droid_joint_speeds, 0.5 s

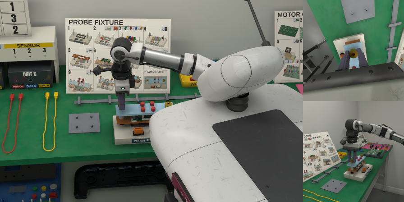R joints 40 105 -78 99 -74 99 -14, 725 100 120, 0 0 -100, 97 -25 0, 24. Torso joints 501. Camera -642 568 1205, 74 -32 -60, -37 -93 3

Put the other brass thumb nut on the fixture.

[0.00, -0.01, -0.01, 0.01, -0.01, -0.01, 0.01, 0.83, 0.000]
